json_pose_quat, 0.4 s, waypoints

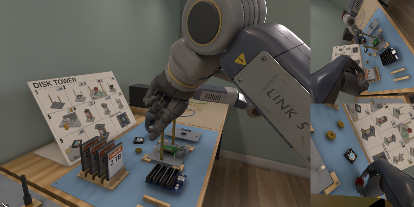R 658 -120 22, 14 -24 -96, 91 42 3, 7, tips 15 32 124, 15 63 125, 7 44 67, -9 40 59, -21 40 53. L 480 245 209, 44 15 -88, -32 95 0, 8, tips 16 -30 124, 15 -63 126, 7 -43 74, -10 -40 66, -22 -39 60. Base. Camera 339 552 362, 41 -87 -27, -90 -43 2
{"right": {"position": [0.658, -0.120, 0.022], "rotation": [0.126, 0.537, 0.832, -0.063], "gripper": 0.007, "thumb": [0.015, 0.032, 0.124], "index": [0.015, 0.063, 0.125], "middle": [0.007, 0.044, 0.067], "ring": [-0.009, 0.040, 0.059], "little": [-0.021, 0.040, 0.053]}, "left": {"position": [0.480, 0.245, 0.209], "rotation": [0.238, -0.155, 0.958, 0.039], "gripper": 0.008, "thumb": [0.016, -0.030, 0.124], "index": [0.015, -0.063, 0.126], "middle": [0.007, -0.043, 0.074], "ring": [-0.010, -0.040, 0.066], "little": [-0.022, -0.039, 0.060]}, "base": [0.000, 0.000, 0.000]}

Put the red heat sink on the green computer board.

{"right": {"position": [0.621, -0.069, 0.075], "rotation": [0.118, 0.618, 0.773, -0.075], "gripper": 0.000, "thumb": [0.016, 0.048, 0.119], "index": [0.018, 0.046, 0.119], "middle": [0.007, 0.044, 0.063], "ring": [-0.010, 0.041, 0.057], "little": [-0.021, 0.040, 0.052]}, "left": {"position": [0.480, 0.246, 0.209], "rotation": [0.239, -0.154, 0.958, 0.038], "thumb": [0.015, -0.030, 0.124], "index": [0.015, -0.064, 0.126], "middle": [0.006, -0.044, 0.075], "little": [-0.021, -0.039, 0.060]}}
